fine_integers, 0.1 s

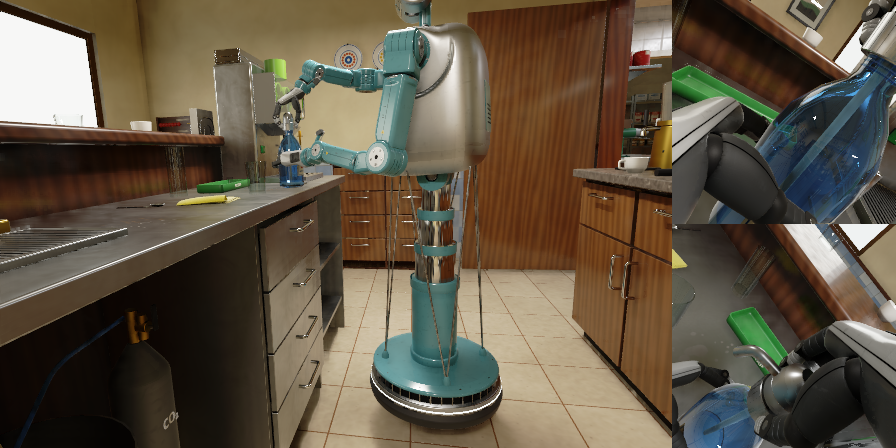R 534 70 1132, 1 0 -100, 82 57 0, 36, tips 15 21 124, 22 72 125, 4 71 125. L 533 74 991, 55 -80 -25, -83 -56 0, 90, tips 15 8 124, 21 -98 127, 4 -96 125. Base. Camera -274 1358 1026, 43 -89 -18, -90 -43 -4
53424,6955,113202,14592,27748,28,3576,1477,2075,12414,2197,7224,12523,439,7079,12498,53310,7450,99143,18723,-9874,14461,9001,1499,809,12411,2062,-9787,12664,421,-9597,12527,0,0,0

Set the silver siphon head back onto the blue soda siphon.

53519,6991,113302,14580,27753,39,2102,1877,5275,11415,1987,5024,11907,476,6033,12164,53361,7426,99123,18734,-9857,14482,7501,1680,-3231,12580,2068,-7947,12884,425,-8531,12500,-22,16,0
